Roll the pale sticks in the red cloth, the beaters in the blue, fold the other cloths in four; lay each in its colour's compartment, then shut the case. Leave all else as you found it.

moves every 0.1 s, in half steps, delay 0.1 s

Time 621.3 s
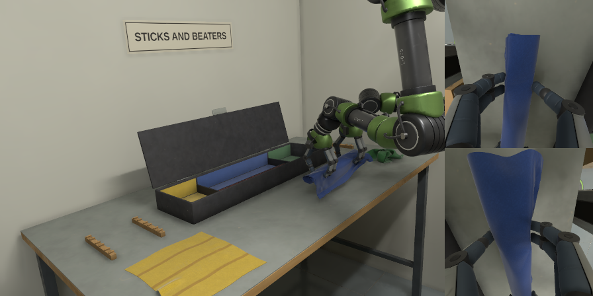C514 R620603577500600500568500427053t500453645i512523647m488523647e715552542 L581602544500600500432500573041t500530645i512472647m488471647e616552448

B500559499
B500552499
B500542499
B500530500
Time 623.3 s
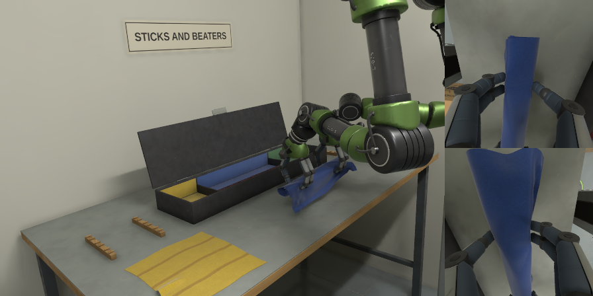C514 R597603555500600500568500426053t500453645i512523647m488523647e692552519 L558602522500600500432500573041t500530645i512472647m488471647e592552426

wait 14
R496492504 L496492504
R489486512 L489486512
R479476524501498501500 L477476523501500501500
R471470531 L471470531
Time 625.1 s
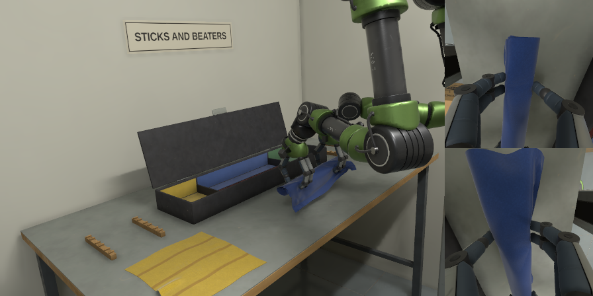C514 R596602556500600500568500426053t500453645i512523647m488523647e691552519 L557602523500600500432500573041t500530645i512472647m488471647e592552427

R467464535 L467464535503500503500
R467462535501500501500 L467462535
R467462535503500503500 L467462535503500503500
R465464536 L465464536
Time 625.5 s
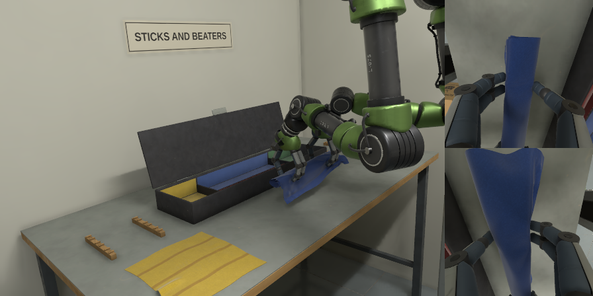C514 R590596562499600501568501427053t500453645i512523647m488523647e682554521 L551595530499600501432499573041t500530645i512472647m488471647e591554436

R465466539504498502500 L464466537503498503500
R462468542 L461468540
R458472546503498503500 L456472547503500503500
R453478550 L453478550503500503500
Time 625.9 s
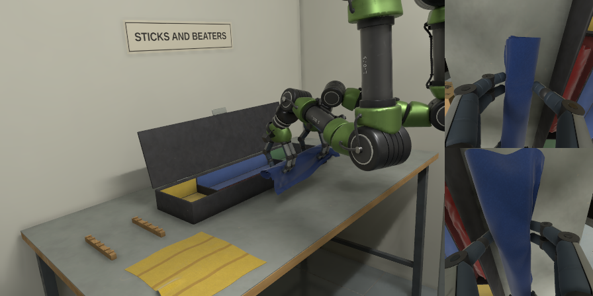C514 R584591568498600502568503427053t500453645i512523647m488523647e675555523 L546591535498600502432497573041t500530645i512472647m488471647e589555443

R450484552503500503500 L450486552504500504500
R449488554503500503500 L449488554
R449490554505500503500 L447490555504500504500
R449492554 L448492556504500504500
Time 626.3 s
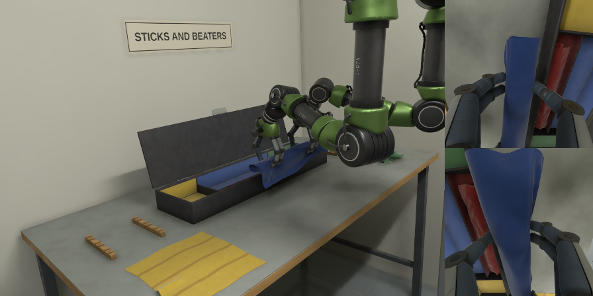C514 R574588578496600504568505427053t500453645i512523647m488523647e662555528 L536588546496600504432495573041t500530645i512472647m488471647e583555456

R449492554503500503500 L447492555504500504500
R447492555503498503500 L447492555
R447492555504498504500 L449492554503500503500
R449492554 L449492554504500504500
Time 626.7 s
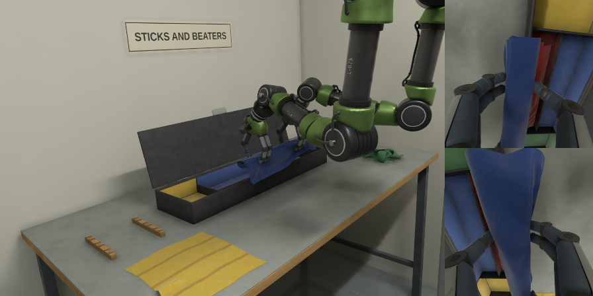C514 R565587588495600505568507427053t500453645i512524647m488523647e653554534 L526587556495600505432493573041t500530645i512472647m488471647e578554466

R450494552504500504500 L450494552
R453496550504500504500 L453496550505500503500
R456500547504500504500 L456500547505500503500
R459502544504500504500 L459502544507500505500
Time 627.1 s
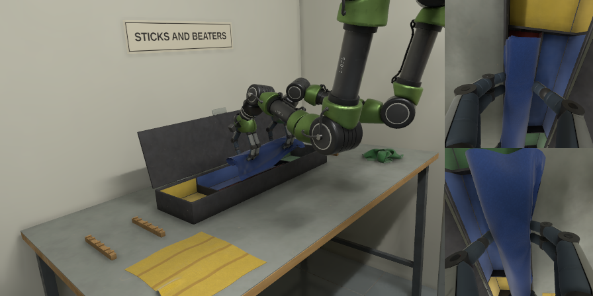C514 R556586597493599507568510427053t500453645i512524647m488523647e644552539 L518586565493599507432490573041t500530645i512472647m488471647e573552474

R461506543504500504500 L461504543505500506500
R462508539507500505500 L464508540505500506500
R464508537507500505500 L464510537505500506500
R465510536507498505500 L464510537507500505500
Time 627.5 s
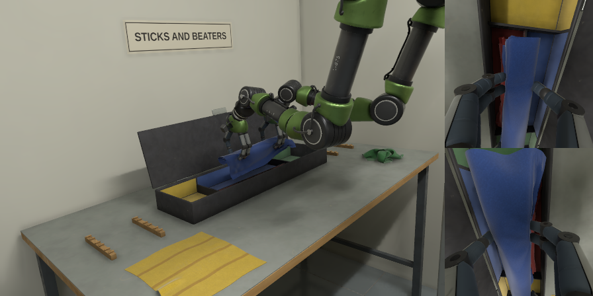C514 R550588604491599509568513428053t500453645i512523647m488523647e640550542 L511587571491599509432487573041t500530645i512472647m488471647e570550479

R464510537505498506500 L464510537507500505500
R464510537 L464508537505500506500
R464510537504500504500 L464510537505500506500
R465508536504500504500 L465508536
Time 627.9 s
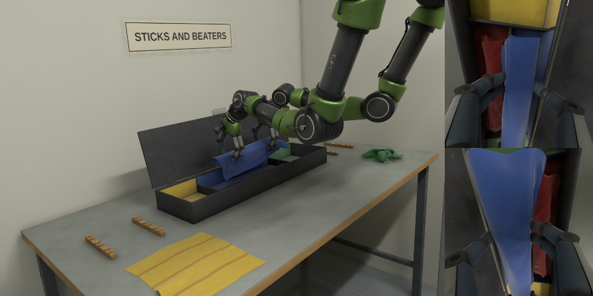C514 R543590611488599512568517428053t500453645i512524647m488523647e635548546 L505589578488599512433483572041t500530645i512472647m488471647e566547484

R471508531504500504500 L471508531505500503500
R479504524504500504500 L479504524
R489502512 L488502513
hold
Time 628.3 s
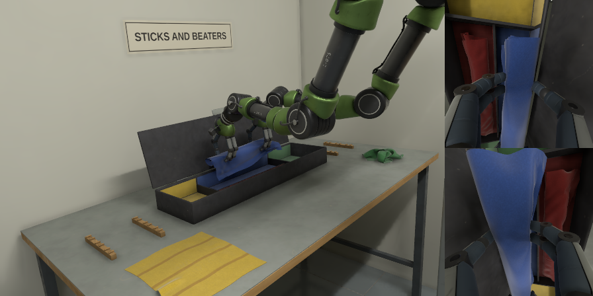C514 R537591617486598514567520428053t500453645i512524647m488523647e630545549 L499591584486598515433480572041t500530645i512472647m488471647e563545489

R501498499 L500498500501500501500
hold
hold
hold
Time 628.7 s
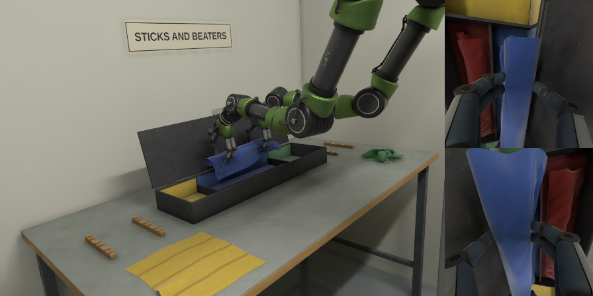C514 R537592618485598515567521429053t500453645i512524647m488523647e630545550 L498591585486598515433479572041t500530645i512472647m488471647e563544490

hold
L501496499
R500496497
hold
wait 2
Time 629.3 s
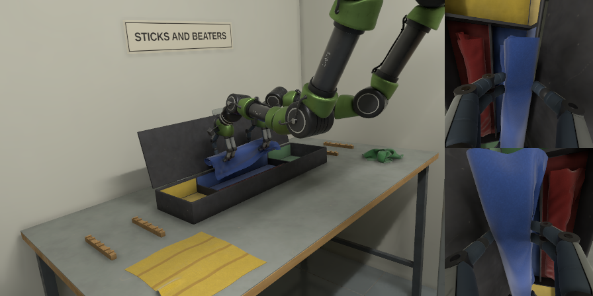C514 R537591618486598515567521429053t500453645i512524647m488523647e630545550 L498591585486598515433479572041t500530645i512472647m488471647e563544490

L501498499
R501498499
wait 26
R501504499 L501504499
R501512499 L500514500
R501522499501500501500 L500526500501500501500
R503530497 L499534501503500503500
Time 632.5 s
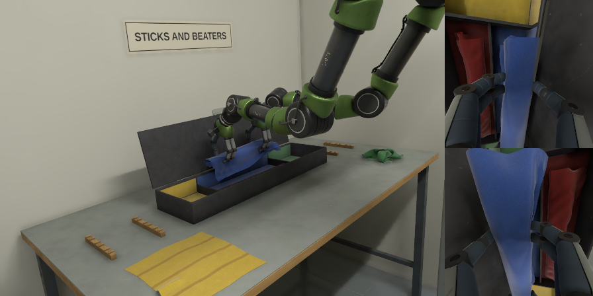C514 R537593618485598515567521429053t500453645i512524647m488523647e630545550 L498592585486598515433479572041t500530645i512472647m488471647e562544490

R503536497503500503500 L499542501
R503538497 L499542501503500503500
R503538497503498503500 L500540500503498503500
R503534497 L501536499
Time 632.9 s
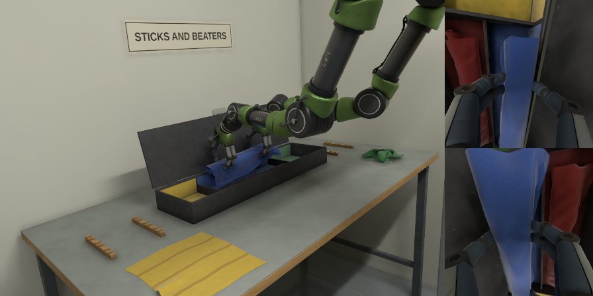C514 R537600618484597516566523429053t500453645i512524647m488523647e630545549 L497600586484597517434477571041t500530645i512472647m488471647e562544490

R504530496 L503532495
R503524495500500500500 L505526493
R505520493499500499500 L506522492500500500500
R505516493497500497500 L506518492
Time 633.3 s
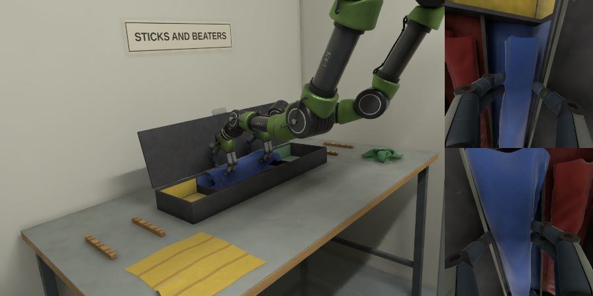C514 R537605617484597517566523429053t500453645i512524647m488523647e631546549 L498606585484597517434477571041t500530645i512472647m488471647e563544489

R506516495 L507518493499500499500
R504516496497500497500 L507518493
R504516496497500497500 L506518495497500497500
R503514497497500497500i500490497m500491497 L504518496497500497500
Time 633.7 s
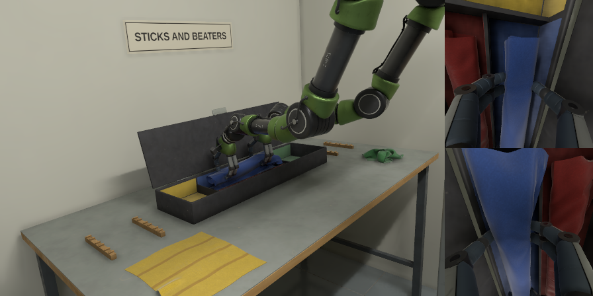C514 R538608616485598515567521429053t500453645i512524647m488523647e630545549 L499609584485597516433478571041t500530645i512472647m488471647e563544489

R503514497497500497500 L503516495496500496500
R501514499497500497500 L503516495496500496500
R501512499496500498500 L503512495
R501508499 L504512496497500497500
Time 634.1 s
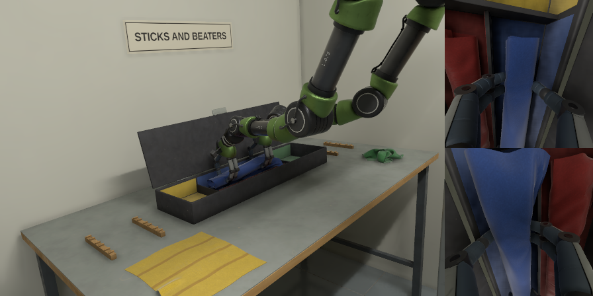C514 R538611616487598514567519428053t500453645i512523647m488523647e629545550 L499612584487598514433481572041t500530645i512472647m488471646e562544490

hold
R501500499500500500500
hold
hold
hold
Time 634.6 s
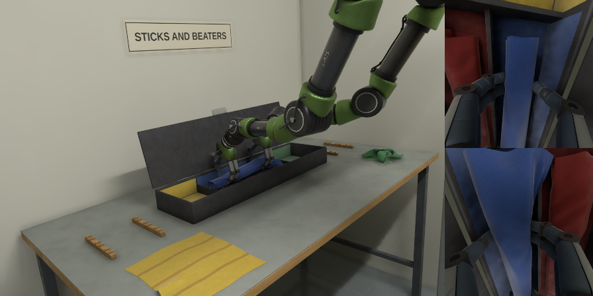C514 R538612616488598513567518428053t500453645i512523647m488523647e629544550 L500613583488598513433483572041t500530645i512472647m488472646e562543491

Rt500511500i500505500m500504500
hold
Ri500505500m500504500
Ri500503500m500504500
Rm500502499
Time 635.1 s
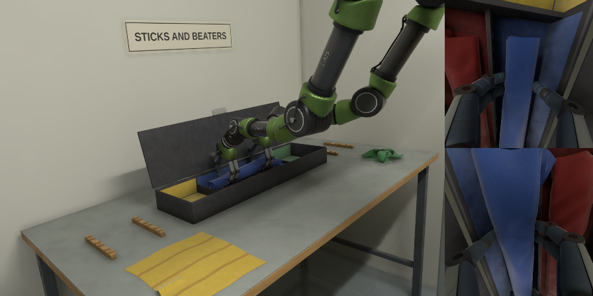C514 R538612616488598513567518428054t500459645i512531647m488530647e628544550 L500613583488598513433483572041t500530645i512472647m488471647e562543491

hold
hold
Rt500501500 Lt500494499i500506499m500506499
Lt500502502i500500501m500500501
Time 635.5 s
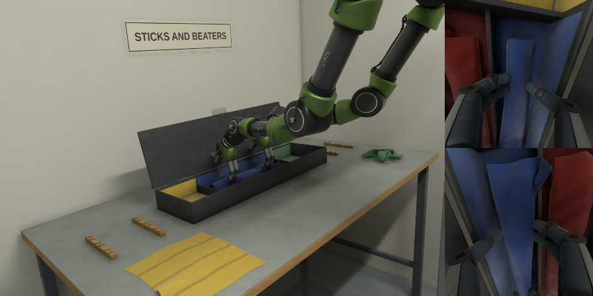C514 R538612616488598513567518428051t500464645i512532647m488531646e628544550 L500613583488598513433482572023t500519643i512480645m488479645e562543491

Lt500501503i500502502m500501502
Lt500500502i500502501m500502501
Lt500497501i500504501m500503501
Lt500495500i500505500m500505500
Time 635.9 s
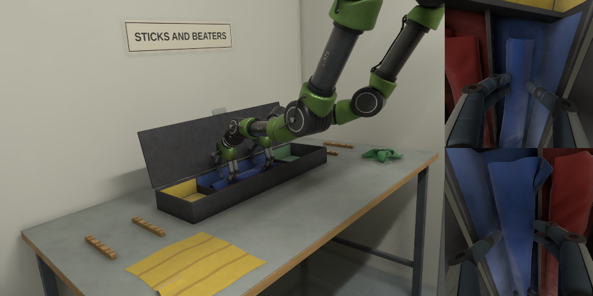C514 R538612616488598513567518428051t500464645i512532647m488531646e628544550 L500613583488598513433482572020t500519645i512482647m488481646e562543491

Lt500495500i500505500m500504500
Lt500495500i500506500m500505500
Lt500495500i500506500m500505500
Lt500495500i500506500m500505500
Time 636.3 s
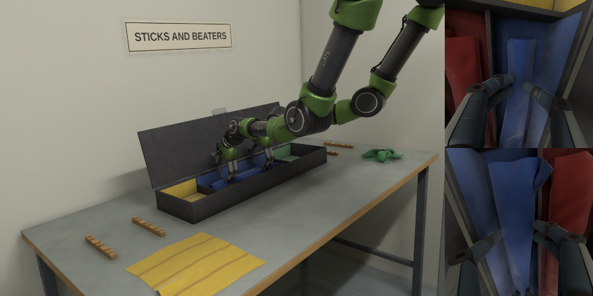C514 R538612616488598513567518428051t500464645i512532647m488531646e628544550 L500613583488598513433482572009t500513645i512488647m488486647e562543491

Lt500495500i500506500m500505500
Lt500495500i500506500m500505500
Lt500495500i500506499m500505500
Lt500495500i500507499m500505500
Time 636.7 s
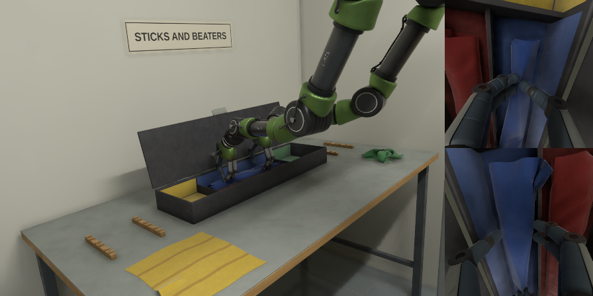C514 R538612616488598513567518428051t500464645i512532647m488531646e628544550 L500613583488598513433482572000t500508646i512493648m488491647e562543491

Lt500494500i500507499m500506500
Li500506499m500506499
Lt500498499i500504499m500507499
Lt500492497i500508497m500506498
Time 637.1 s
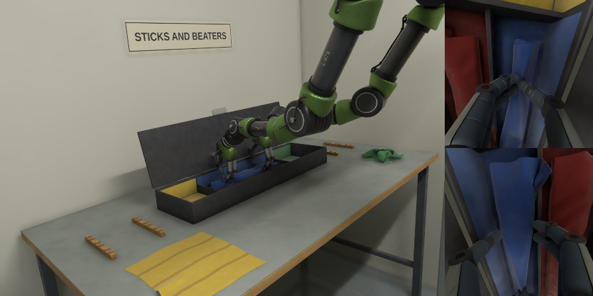C514 R538612616488598513567518428051t500464645i512532647m488531646e628544550 L500613583488598513433482572000t500507647i512494649m488493648e562543491

Lt500488494i500511495m500509496
Lt500485493i500512494m500510495
hold
hold
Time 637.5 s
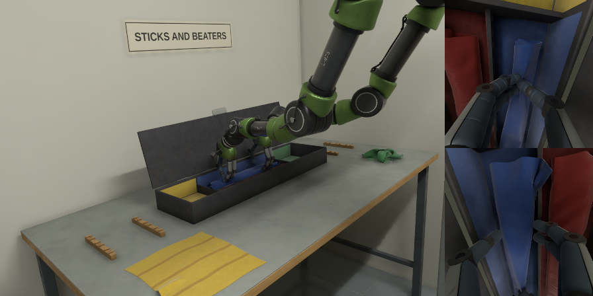C514 R538612616488598513567518428051t500464645i512532647m488531646e628544550 L500613583488598513433482572000t500506647i512495648m488495648e562543491

hold
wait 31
Lt500490495i500508496m500506497
Lt500504497i500495498m500494498
Lt500517499i500483499m500483499
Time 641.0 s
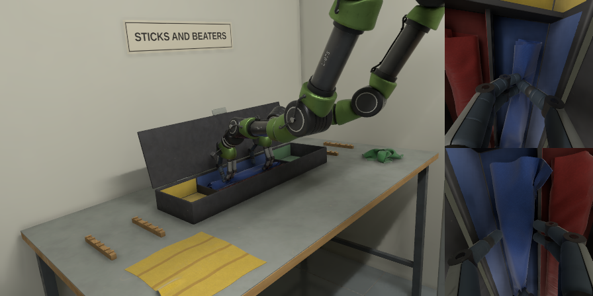C514 R538612616488598513567518428051t500464645i512532647m488531646e628544550 L500613583488598513433482572000t500506646i512494647m488494647e562543491

Lt500521499i500480499m500480499
Li500483500
Lm500491500
Lt500503500
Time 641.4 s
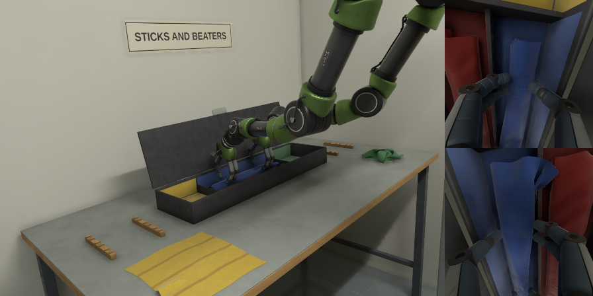C514 R538612616488598513567518428051t500464645i512532647m488531646e628544550 L500613583488598513433482572032t500526645i512476647m488476646e562543491

hold
hold
R501494499 L500494497
R503490497 L501490499
R503482497 L503484497
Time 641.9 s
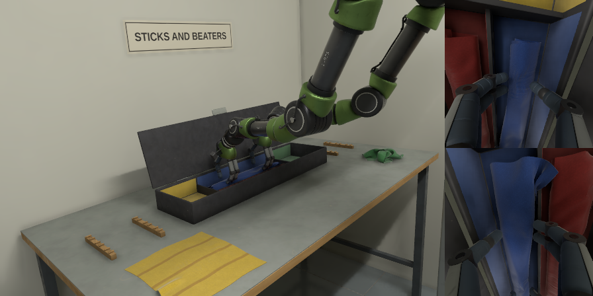C514 R538612616488598513567518428051t500464645i512532647m488531646e628544550 L500613583488598513433482572036t500527645i512474647m488474646e562543491

R503478497 L503480497
R508472501499502499500 L502474496
R514466507497504497500 L502470496497500500500
R521462511495508497500 L500462494496500498500
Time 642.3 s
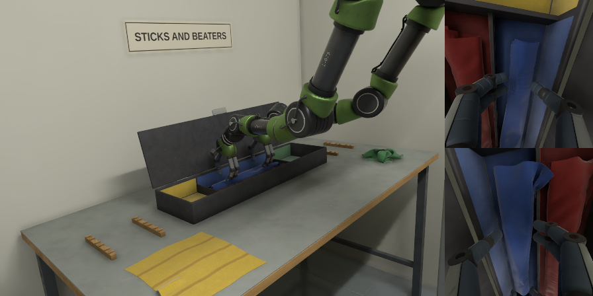C514 R538608616488598512567517428051t500464645i512532647m488531646e629545550 L500610583488598513433482572036t500527645i512474647m488474646e562544490

R525460516495510497500 L501458492495500497500
R529460517495510497500 L499452490495500494500
R533460519495510497500 L501452489495500494500
R533460519493512495500 L501450489495500494500
